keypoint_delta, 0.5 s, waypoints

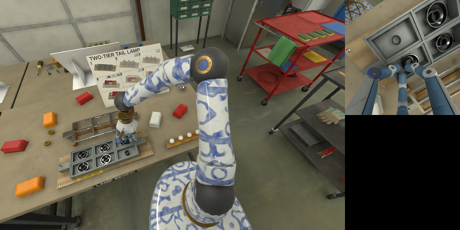R -218 645 354, -16 98 -7, -77 -9 63, 12, tips 0 -14 147, 13 7 147, -12 7 146. Base. Camera 1547, 0 79 61, 100 0 0

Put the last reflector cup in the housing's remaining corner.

R532450537502501500499501510t500498500i501501500m498501501 B500500500
